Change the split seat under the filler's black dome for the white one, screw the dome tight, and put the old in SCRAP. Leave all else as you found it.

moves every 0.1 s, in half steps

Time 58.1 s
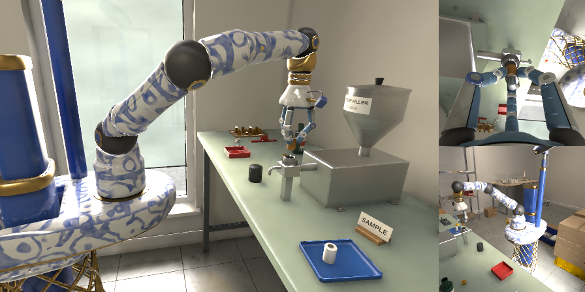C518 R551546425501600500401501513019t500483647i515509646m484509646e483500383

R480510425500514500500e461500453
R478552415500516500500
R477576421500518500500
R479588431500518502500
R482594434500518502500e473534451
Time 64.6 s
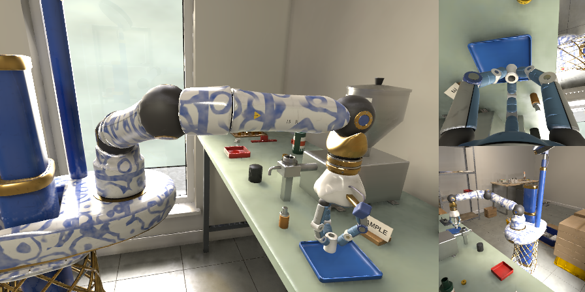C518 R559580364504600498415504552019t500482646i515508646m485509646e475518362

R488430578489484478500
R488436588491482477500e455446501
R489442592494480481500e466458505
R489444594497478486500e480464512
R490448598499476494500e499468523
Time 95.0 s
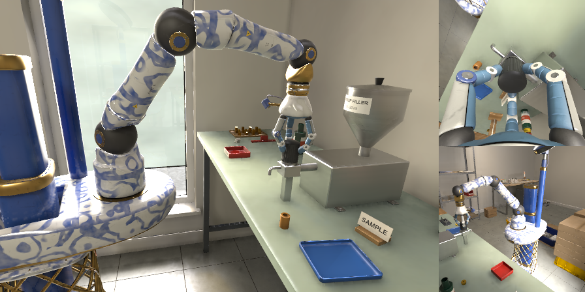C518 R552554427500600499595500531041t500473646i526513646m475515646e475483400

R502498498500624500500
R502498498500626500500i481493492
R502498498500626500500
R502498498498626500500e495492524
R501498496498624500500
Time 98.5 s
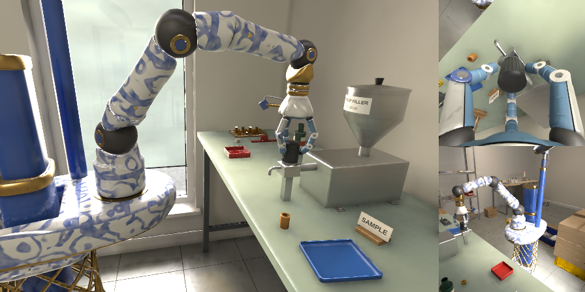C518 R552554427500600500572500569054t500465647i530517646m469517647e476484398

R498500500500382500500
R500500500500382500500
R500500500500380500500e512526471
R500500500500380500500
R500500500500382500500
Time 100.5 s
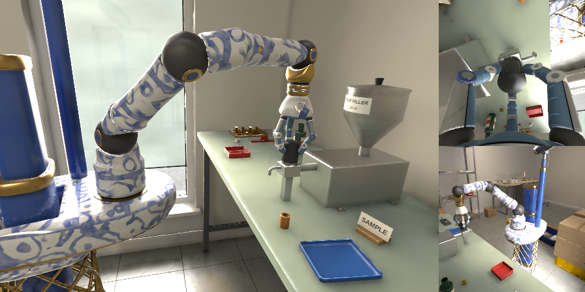C518 R552554427500600500420500559044t500470647i525515647m474516647e482496386

R498500500500600500500t500508497i493496497m508494496
R498500500500620500500t500513495i487493494m515490494e486472521
R500500500500624500500t500516494i483491492m518488492
R500498500500626502500
R500498500500626502500t500514495i484492493e490476529
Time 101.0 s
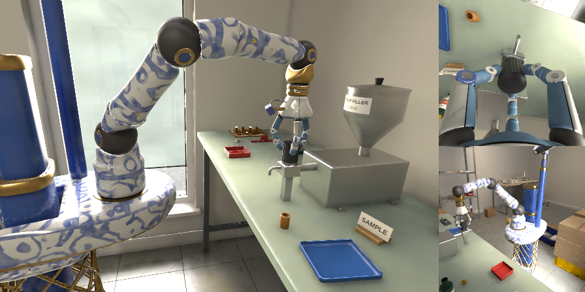C518 R552554427500600500514500599041t500472646i525514646m476516646e478489392

R500498500498624500500
R500498500498624500500m516488493
R500498500500624500500e491480526
R502498500500626500500
R500498498500626500500
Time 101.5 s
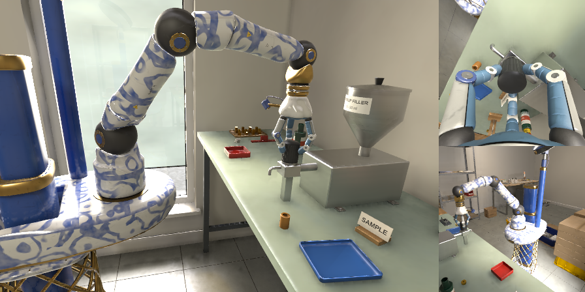C518 R552555427500600500595500530041t500472646i525513646m476516646e476483400

R500498500500626500500e494484528
R500498498500624500500i483493493m515487493
R500498498500624502500
R500498498500624502500
R500498498498626500500e497492523
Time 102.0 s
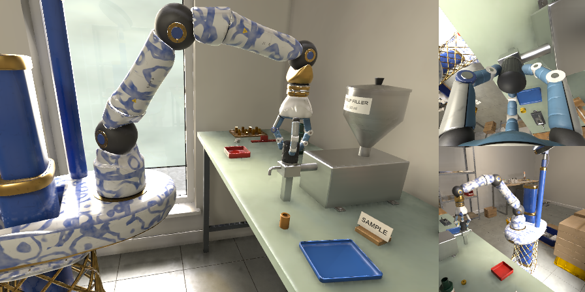C518 R552555427500600500577500436041t500472647i525514646m476515646e474480407

R500498498498626500500
R500498498500624500500
R500498500500624500500
R498498500498626500500e498494521
R498498500498624500500
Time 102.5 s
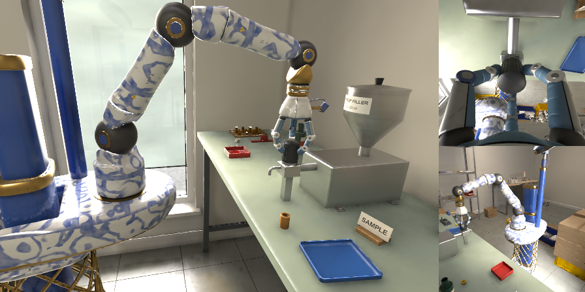C518 R552555427500600500464500407041t500472647i524514646m475515646e473478413

R498498498500616500500
R498498500500576500500
R500498500
hold
R498498500500500500500
hold
Rt500511496i487495495m512490495
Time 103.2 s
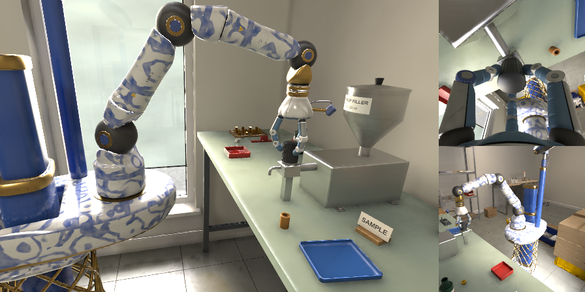C518 R552555427500600500427500431041t500472647i524514646m475515646e473477416

R500498500500496500500t500504499i496498499m504497499
R500498500500494500500t500499500i501500500m499500500
R498498500500492500500t500499500i501501500m499501500
R498498500500486500500t500498500i501501500m499501500
R500498500500462500500t500498500i502501500m498501500
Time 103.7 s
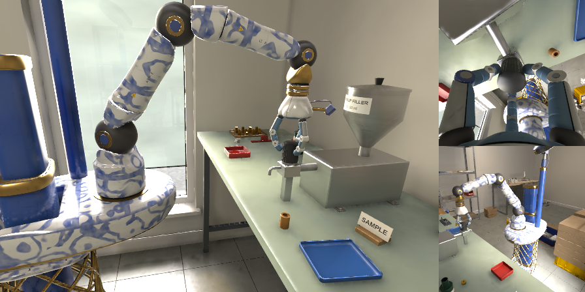C518 R552554427500600500432500427045t500469647i526515646m473516647e473477416

R500500500500432500500t500496500i504502500m497502500
R500500500500404500500e502504479
R500500500500386500500m498501500
R500500500502378500500
R500500500502376500500
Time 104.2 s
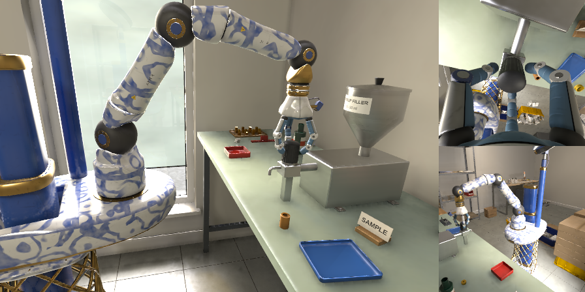C518 R552554427500600500510500401053t500465647i530517646m470518647e473478411

R500500500500376500500e504510472
R500500500500376500500
R500500500502376500500
R498500500502376500500
R500500500500374500500e506514470
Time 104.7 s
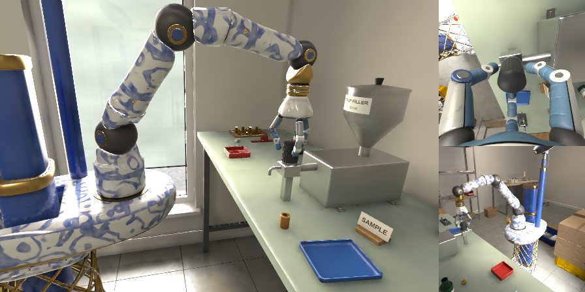C518 R552555427500600500594500466053t500465647i530517646m470518647e474480405

R500498498500376500500
R500500498500376500500
R500500500502376500500e508518470
R500500502502376500500
R500500500500376500500e511522467
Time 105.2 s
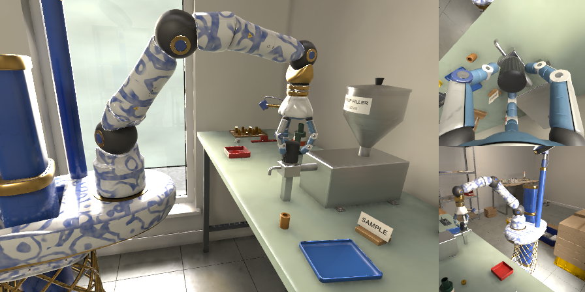C518 R552554427500600500572500570053t500465647i530517646m470518647e476485397

R498500500500376500500
R500500500500376500500
R500500500502376500500e512528471
R500500500502376500500
R500500500502376500500
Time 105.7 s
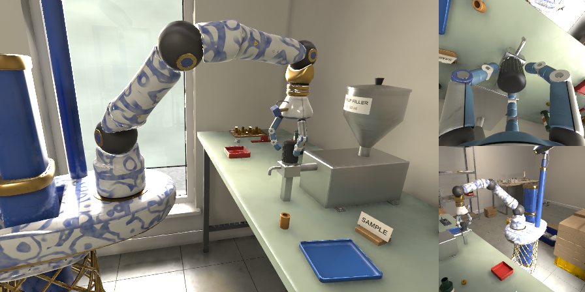C518 R552554427500600500469500595053t500465647i530517646m470518647e479491390

R500500500500384498500e513528477
R500500500500426498500
R500500500500472500500
hold
hold
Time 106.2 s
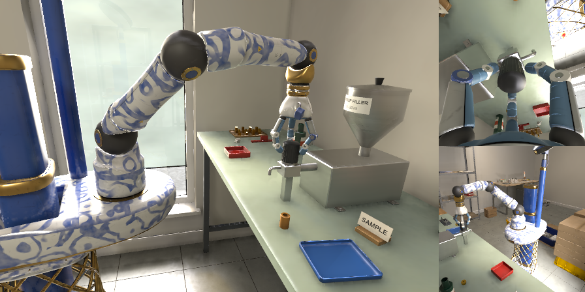C518 R552554427500600500423500564053t500465647i530517646m470518647e481495386

R500500500500504500500t500504500i498499501m503498500
R500500500500506500500t500506500i496498501m505497500
R500500500500506500500t500506500i496498500
R500500500500508500500t500506500i495497500m505497500
R498500500500514500500t500501500i495497500m500499500
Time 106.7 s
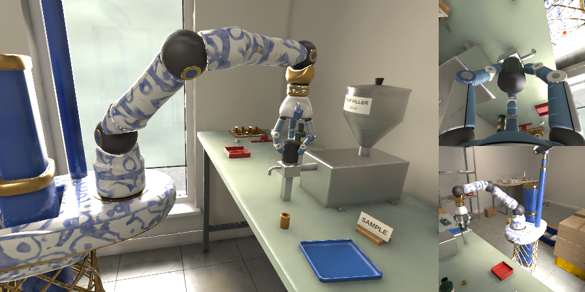C518 R552554427500600500427500568044t500471647i526515647m474516647e481495387

R498498500500524500500i498499499
R500500500500560500500t500514495i486492494m515490494
R500500500500596500500t500524490i475486487m528484486
R500498500498616500500t500528487i470483482m533480480e489476523
R500498500498618500500t500529485i467482479m534478477
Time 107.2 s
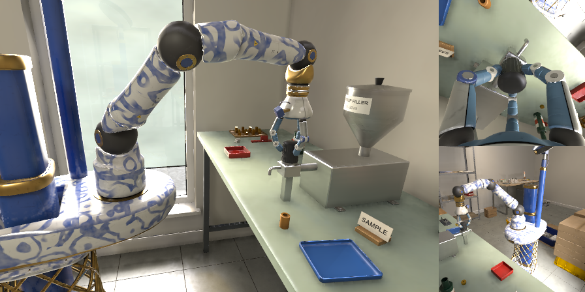C518 R552555427500600500480500598040t500473647i524513646m476516647e479490390

R500498500500620500500t500531483i464481476m536476474
R500498500500620500500
R500498500500620500500i463482476e491480526
R500498500500620500500m535475475
R502498500500620500500
